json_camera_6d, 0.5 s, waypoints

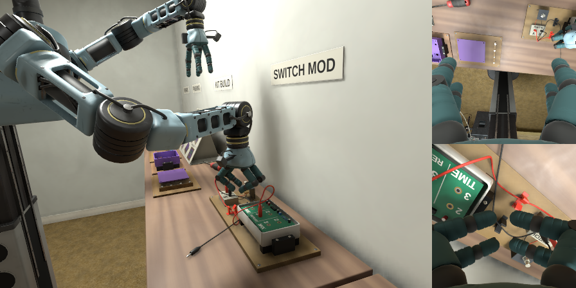R 69 137 693, 8 98 20, -81 -6 59, 12, tips 19 -15 108, 19 14 107, -19 14 107, -19 -13 107. L -59 -252 858, 7 98 21, 37 16 -91, 112, tips 19 66 131, 19 -66 131, -19 -66 131, -19 66 131. Base. Camera 361, -7 -98 -21
{"right": {"position": [0.069, 0.137, 0.693], "rotation": [-0.588, 0.208, -0.781, -0.805, -0.059, 0.590], "gripper": 0.012, "thumb": [0.019, -0.015, 0.108], "index": [0.019, 0.014, 0.107], "middle": [-0.019, 0.014, 0.107], "ring": [-0.019, -0.013, 0.107]}, "left": {"position": [-0.059, -0.252, 0.858], "rotation": [0.925, -0.142, 0.353, 0.374, 0.165, -0.913], "gripper": 0.112, "thumb": [0.019, 0.066, 0.131], "index": [0.019, -0.066, 0.131], "middle": [-0.019, -0.066, 0.131], "ring": [-0.019, 0.066, 0.131]}, "base": [0.000, 0.000, 0.000]}

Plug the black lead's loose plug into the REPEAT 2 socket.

{"right": {"position": [0.051, 0.142, 0.672], "rotation": [-0.948, 0.129, -0.290, -0.309, -0.168, 0.936], "gripper": 0.017, "thumb": [0.019, -0.017, 0.109], "index": [0.019, 0.017, 0.109], "middle": [-0.019, 0.017, 0.109], "ring": [-0.019, -0.016, 0.109]}, "left": {"position": [-0.060, -0.253, 0.858], "rotation": [0.925, -0.143, 0.353, 0.374, 0.164, -0.913], "gripper": 0.112, "thumb": [0.019, 0.066, 0.131], "index": [0.019, -0.066, 0.131], "middle": [-0.019, -0.066, 0.131], "ring": [-0.019, 0.066, 0.131]}, "base": [0.000, 0.000, 0.000]}
